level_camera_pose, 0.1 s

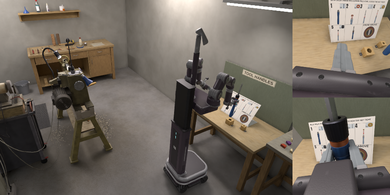R 1023 1175 2012, 73 25 64, 65 1 -76, 35. L 795 1153 2245, 82 55 16, 19 0 -98, 0. Base. Camera 1524, 0 49 87, 100 0 0
R756794753573525564565501424035 L699788811582555516519500402000 B500500500

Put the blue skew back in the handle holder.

R756803758573512567568500426000
